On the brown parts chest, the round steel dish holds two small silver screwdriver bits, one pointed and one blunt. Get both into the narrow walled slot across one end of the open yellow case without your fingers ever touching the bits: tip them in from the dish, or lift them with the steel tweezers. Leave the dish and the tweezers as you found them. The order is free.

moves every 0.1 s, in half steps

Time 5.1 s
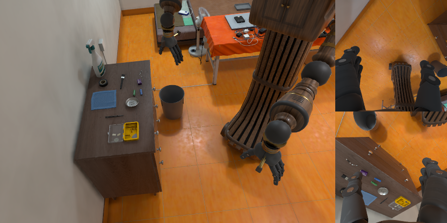C550 R491717540500600500576500435126t500425645i523574647m500574647r477574647e519611606 L576717354500600500424500566126t500576645i523426647m500426647r477426647e632658419

hold
hold
R496498500
R488496500501504503500
R479494500499506506500
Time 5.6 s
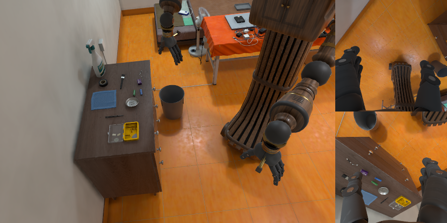C550 R489716540499600500575501434126t500425645i523574647m500574647r477574647e520613607 L576717354500600500424500566126t500576645i523426647m500426647r477426647e632658419

R472492501499508506500
R465490501500510509500
R459488500499512511500
R452486501499514511500 L502498501
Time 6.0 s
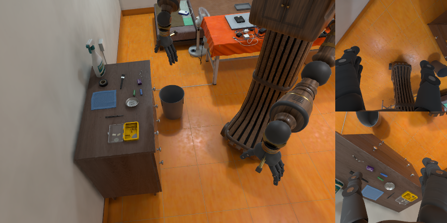C550 R482714540493600500570505428126t500425645i523574647m500574647r477574647e519612606 L576717354500600500424500566126t500576645i523426647m500426647r477426647e632658419

R446484502498516512500
R443482505497518514500
R437478506498522515500
R434478504497524514500
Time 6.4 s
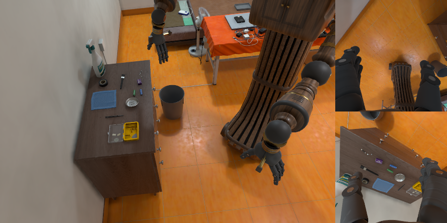C550 R469710541483599500558510419126t500425645i523574647m500574647r477574647e521618607 L576717354500600500424500566126t500576645i523426647m500426647r477426647e632658419

R432478508496526516500 L500500500
R430476511496528516500
R431474512496530516500
R431474512494532515500
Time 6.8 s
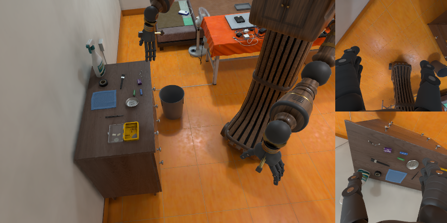C550 R454705543473596501539512409126t500425645i523574647m500574647r477574647e522626606 L576717354500600500424500566126t500576645i523426647m500426647r477426647e632658419

R434474512494534515500
R439474512495536513500
R440476513493536512500
R444480510491536511500
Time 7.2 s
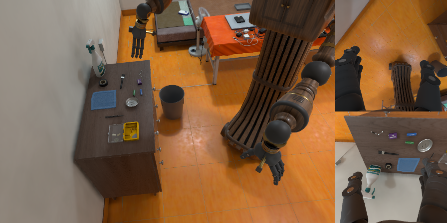C550 R439700546465593505512510401126t500425645i523574647m500574647r477574647e522635602 L576717354500600500424500566126t500576645i523426647m500426647r477426647e632658419

R450482509492538510500
R456484505492538507500
R459486500491538504500
R463486496491538504500
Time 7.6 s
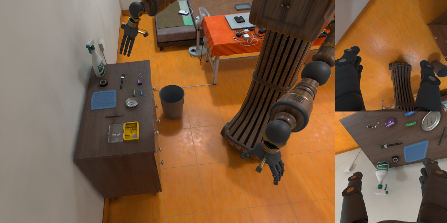C550 R429696547463592509483503402126t500425645i523574647m500574647r477574647e520644592 L576717354500600500424500566126t500576645i523426647m500426647r477426647e632658419

R469488490492538502500
R475490484490536501500
R479490477491536500500
R484490471492534498500
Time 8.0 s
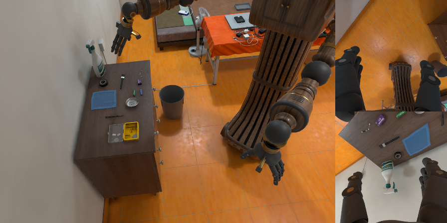C550 R423694544465593513456496410126t500425645i523574647m500574647r477574647e517649579 L576717354500600500424500566126t500576645i523426647m500426647r477426647e632658419

R488488464493532496500
R490486460493530496500
R496484454493528496500
R499482452494526494500
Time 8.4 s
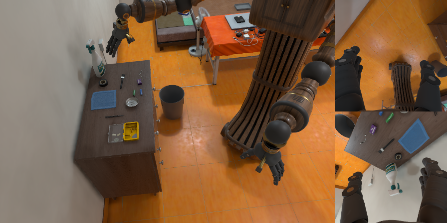C550 R421692535472595515436493423126t500425645i523574647m500574647r477574647e513650564 L576717354500600500424500566126t500576645i523426647m500426647r477426647e632658419

R500480450494524494500
R502476446494524494500
R505474446497522494500
R508472445497518494500
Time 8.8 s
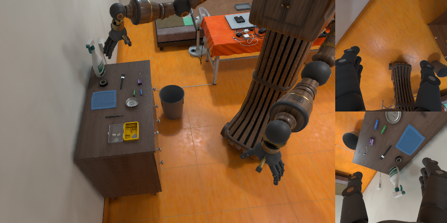C550 R422687524479597515423494436126t500425645i523574647m500574647r477574647e510647550 L576717354500600500424500566126t500576645i523426647m500426647r477426647e632658419

R509470446497516494500
R509468450498516495500
R510468453498514495500
R512468454498512495500
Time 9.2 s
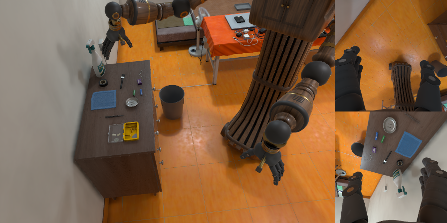C550 R424680513486598515416496446126t500425645i523574647m500574647r477574647e509641538 L576717354500600500424500566126t500576645i523426647m500426647r477426647e632658419

R512468458500510496500
R510470465501508498500
R510472469501508498500 L502498501
R508474473499506497500
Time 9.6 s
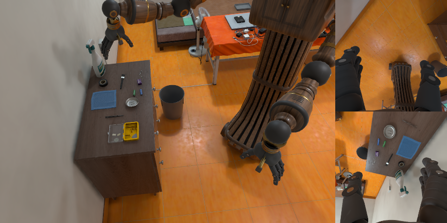C550 R426674505489598517412499452126t500425645i523574647m500574647r477574647e508636530 L576717355500600500424500566126t500576645i523426647m500426647r477426647e632658419

R508480473499504497500
R506484481501504498500
R506486489501504498500
R505492496
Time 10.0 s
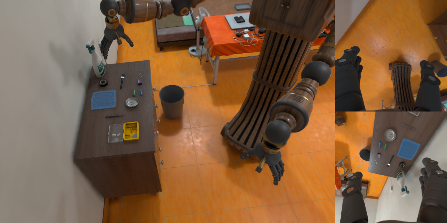C550 R427670500491598517411500455126t500425645i523574647m500574647r477574647e508633526 L576717354500600500424500565126t500576645i523426647m500426647r477426647e632658419

R501496498
hold
R500498500
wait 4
R501498503
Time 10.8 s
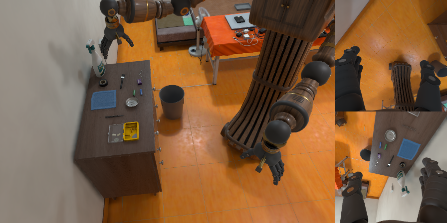C550 R428670499492598517411500455126t500425645i523574647m500574647r477574647e508632525 L576717355500600500424500566126t500576645i523426647m500426647r477426647e632658419

hold
hold
hold
R502500501 L500502500
R502506501e500510500 L500506500e500506500
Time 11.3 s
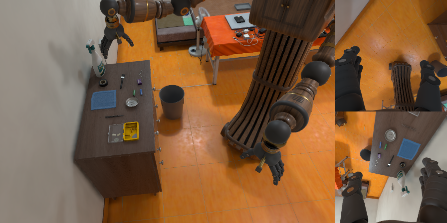C550 R428670500492598517411500455126t500425645i523574647m500574647r477574647e508633525 L576717355500600500424500566126t500576645i523426647m500426647r477426647e632658419

R500514500e500516500 L500514500e500516500
R500522500e500524500 L500522500e500526500
R500530500e500532500 L500528500e500532500
R500536500e500538500 L500536500e500538500
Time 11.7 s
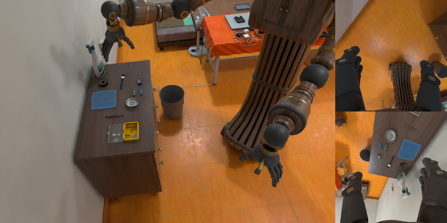C550 R428675500492598517411500455126t500425645i523574647m500574647r477574647e508638525 L575722354500600500424500566126t500576645i523426647m500426647r477426647e632663419

R500542500e500542500 L502542501e500542500
R502548501e502546501 L502548501e500542500
R502552501e502546501 L500552500e500540500
R500546500e500544500 L500546500e500540500
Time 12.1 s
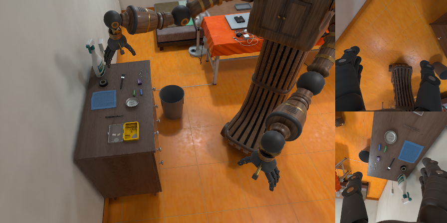C550 R428685500492598517411500455126t500425645i523574647m500574647r477574647e508647526 L576733355500600500424500566126t500576645i523426647m500426647r477426647e632672419

R500542500e500542500 L500542500e500542500
R502540501e500542500 L500540500e500542500
R502540501e500542500 L502540501e500542500
R500538500e500540500 L502538501e500542500
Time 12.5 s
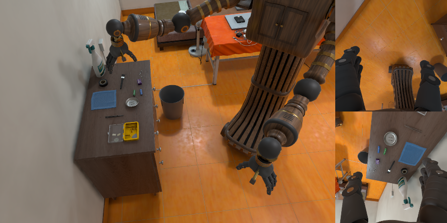C550 R428694500492598517411500455126t500425645i523574647m500574647r477574647e508657526 L575741354500600500424500566126t500576645i523426647m500426647r477426647e632681419

R500540500e500540500 L500540500e500542500
R502542501e500544500 L500542500e500542500
R502540501e499544502 L500540500e500542500
R499540502e500542500 L500540500e500542500
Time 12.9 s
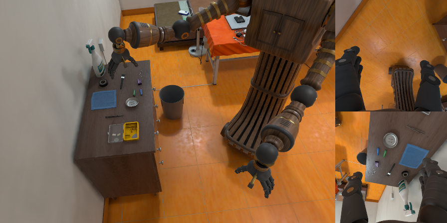C550 R428704500492598517411500455126t500425645i523574647m500574647r477574647e508666526 L576751354500600500424500566126t500576645i523426647m500426647r477426647e632690419

R499540502e500542500 L500540500e500542500
R502542501e500544500 L502542501e500544500
R500540500e500542500 L502540501e500542500
R500538500e500540500 L502538501e500542500
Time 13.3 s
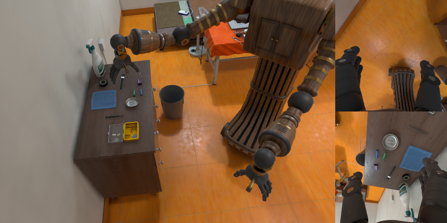C550 R428713500492598517411500455126t500425645i523574647m500574647r477574647e508675526 L576760354500600500424500566126t500576645i523426647m500426647r477426647e632700419

R500540500e500542500 L500540500e500540500
R502540501e500542500 L500542500e500542500
R502542501e500544500 L500542500e500542500
R500542500e500544500 L500542500e500542500
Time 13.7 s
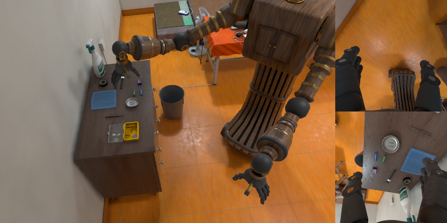C550 R428722500492598517411500455126t500425645i523574647m500574647r477574647e508684526 L576769354500600500424500566126t500576645i523426647m500426647r477426647e632709419

R500542500e500542500 L500542500e500542500
R500540500e500542500 L500540500e500542500
R500540500e500542500 L502540501e500544500
R502542501e500544500 L502542501e500544500
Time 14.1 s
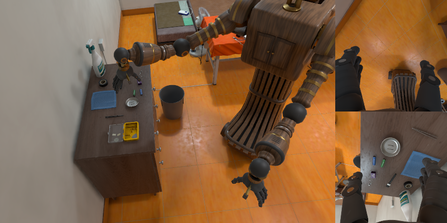C550 R428732500492598517411500455126t500425645i523574647m500574647r477574647e508694526 L576779354500600500424500566126t500576645i523426647m500426647r477426647e632718419

R502542501e500544500 L500542500e500542500
R500540500e500542500 L500542500e500542500
R500540500e500542500 L500542500e500542500
R500540500e500542500 L500540500e500542500
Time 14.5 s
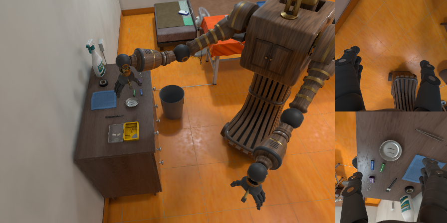C550 R428741500492598517411500455126t500425645i523574647m500574647r477574647e508703526 L576788354500600500424500566126t500576645i523426647m500426647r477426647e632728419

R502542501e500544500 L500540500e500544500
R500538500e500542500 L500538500e502544501
R500534500e500540500 L501534503e502544501
R500526500e500532500 L502526501e500538500
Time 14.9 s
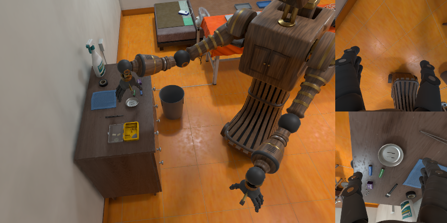C550 R428750500492598517411500455126t500425645i523574647m500574647r477574647e508712525 L576797354500600500424500566126t500576645i523426647m500426647r477426647e632737419

R502518501e500522500 L502518501e500524500
R502508501e500512500 L500508500e500510500
hold
hold
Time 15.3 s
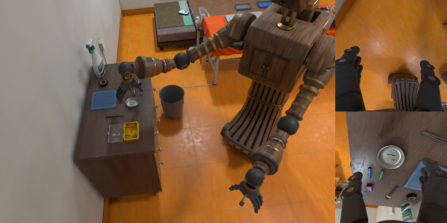C550 R428752500492598517411500455126t500425645i523574647m500574647r477574647e508715525 L576799354500600500424500566126t500576645i523426647m500426647r477426647e632741419

R500508500t500501500i500499500m500499500r500499500
R500514500t500510500i500490500m500490500r500490500 L500502500
R498522499t500512500i500488500m500488500r500488500
R498526499t500511499i500489499m500489499r500489499
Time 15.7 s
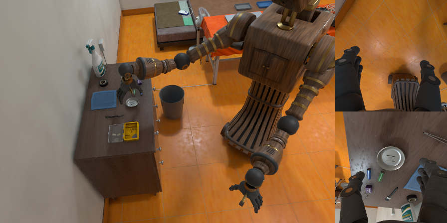C550 R427755500492598517411500455115t500432646i523565647m500565647r477565647e508716525 L576799354500600500424500566126t500576645i523426647m500426647r477426647e632740419

R500528500t500508499i500491499m500491499r500491499
R498528499t500507500i500496500m500496500r500496500
R499528497t500499500i500499500m500499500r500499500
R501526498t500503502i500496501m500496501r500496501
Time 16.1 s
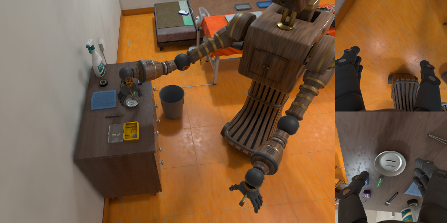C550 R427761499492598517411500455100t500440645i523558647m500558647r477558647e509717525 L575799354500600500424500566126t500576645i523426647m500426647r477426647e632740419

R502526501t500501499i500498500m500498500r500498500
R500524500t500501500i500499500m500499500r500499500
R500520500t500507500i500496500m500496500r500496500
R500514500t500502500i500501500m500501500r500501500
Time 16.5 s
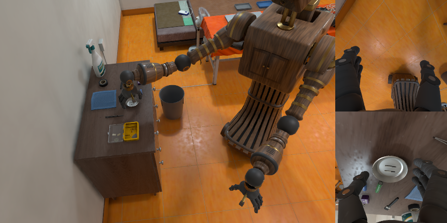C550 R427766499492598517411500455097t500441646i523555647m500555647r477555647e509719525 L575799354500600500424500566126t500576645i523426647m500426647r477426647e632740419

R500510500t500505500i500498500m500498500r500498500
R500506500t500499499i500502500m500502500r500502500
hold
hold
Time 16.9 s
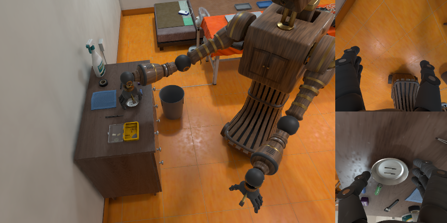C550 R427768499492598517411500455096t500443645i523556647m500556647r477556647e510719525 L576799354500600500424500566126t500576645i523426647m500426647r477426647e632740419

Rt500504500i500496500m500496500r500496500
Rt500513500i500489500m500489500r500489500
Ri500489500m500489500r500489500
Ri500489500m500489500r500489500
Rt500505500i500490500m500490500r500490500
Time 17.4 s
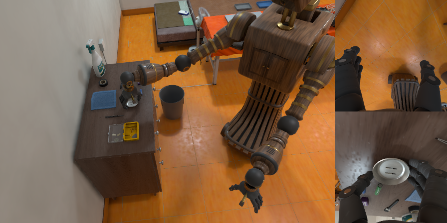C550 R427768499492598517411500455074t500453645i523545647m500545647r477545647e510719525 L576799354500600500424500566126t500576645i523426647m500426647r477426647e632740419

Rt500504500i500495500m500500499r500495500
Rt500492500i500495500m500501500r500496500
Rt500501500i500499500m500497500r500499500
Rt500508500i500496500m500492500r500495500
